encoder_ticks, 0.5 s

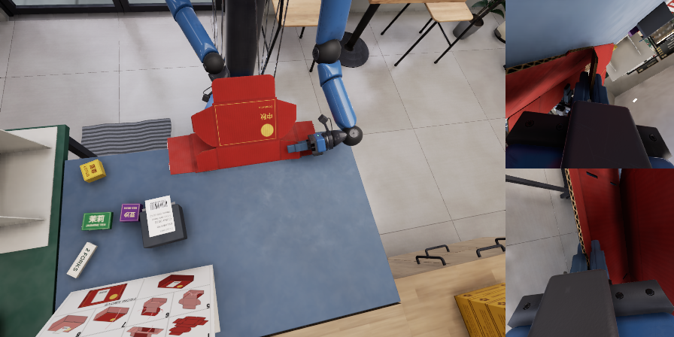R joints -22 -38 118 7 -22 -84, 355 -93 21, 77 36 -52, 56 -1 83, 7. L joints 8 17 64 68 -98 26, 515 67 41, -6 -94 -34, 59 -31 74, 7. Torso joints 692. Base. Camera 821 -233 843, -29 17 -94, 19 98 11
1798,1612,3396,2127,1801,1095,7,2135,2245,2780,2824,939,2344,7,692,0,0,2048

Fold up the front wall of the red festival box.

1823,1624,3390,2188,1761,1046,0,2155,2217,2802,2894,951,2380,0,692,0,0,2048
